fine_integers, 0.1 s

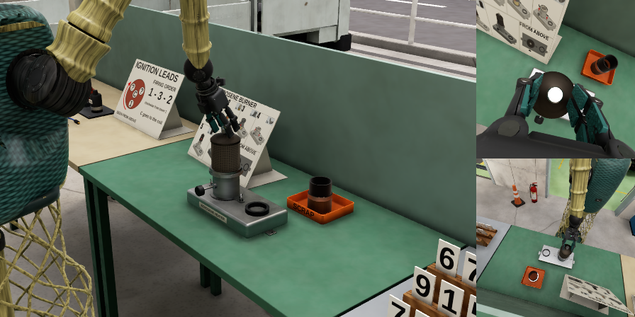R 624 -273 285, 45 -4 -89, -10 -100 -1, 56. Base. Camera -747 -1468 909, 71 59 -37, 64 -77 0
62402,-27335,28472,30348,-1467,7305,5599,0,0,0

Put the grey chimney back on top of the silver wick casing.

62365,-27349,28503,30341,-1467,7315,6121,0,0,1
